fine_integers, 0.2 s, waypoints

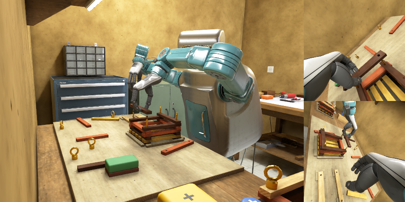R 447 -159 198, 0 0 -100, 69 73 0, 35, tips 15 22 124, 21 72 125, 4 72 125. L 508 132 155, 0 0 -100, -99 -11 0, 17, tips 15 -31 124, 21 -63 125, 4 -64 125. Base. Camera 788 960 338, -35 -92 -18, -93 36 1
44738,-15861,19819,11638,29180,39,3522,1471,2205,12402,2145,7208,12506,392,7246,12497,50841,13204,15505,-23405,20898,17,1743,1494,-3124,12387,2078,-6330,12490,383,-6405,12491,0,0,0

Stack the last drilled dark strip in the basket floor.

44757,-15925,19841,11599,29219,-61,3523,1484,2180,12404,2141,7214,12504,396,7168,12492,50841,13204,14905,-23430,20865,33,323,1617,-4315,12064,2107,-5548,12243,397,-6053,12382,4,48,0
